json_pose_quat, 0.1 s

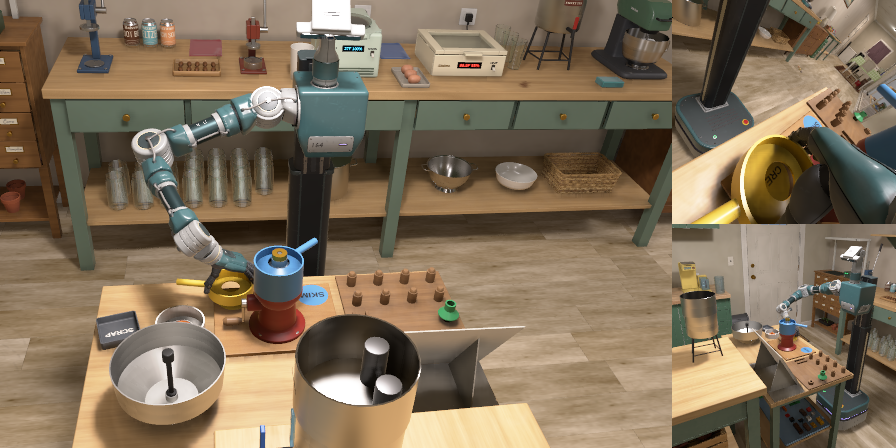R 396 -287 63, 0 0 -100, -36 93 0, 96, tips 16 -22 117, 21 113 120, 4 110 125, -12 106 121, -28 102 104. Base. Camera 1783 -324 1209, -81 18 -56, 17 98 8
{"arm": {"position": [0.396, -0.287, 0.063], "rotation": [0.001, -0.181, 0.983, 0.002], "gripper": 0.096, "thumb": [0.016, -0.022, 0.117], "index": [0.021, 0.113, 0.120], "middle": [0.004, 0.110, 0.125], "ring": [-0.012, 0.106, 0.121], "little": [-0.028, 0.102, 0.104]}, "base": [0.000, 0.000, 0.000]}

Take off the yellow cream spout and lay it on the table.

{"arm": {"position": [0.396, -0.287, 0.045], "rotation": [0.003, -0.181, 0.983, 0.001], "thumb": [0.013, -0.020, 0.117], "index": [0.021, 0.103, 0.123], "middle": [0.005, 0.098, 0.126], "ring": [-0.011, 0.102, 0.122], "little": [-0.028, 0.103, 0.103]}}
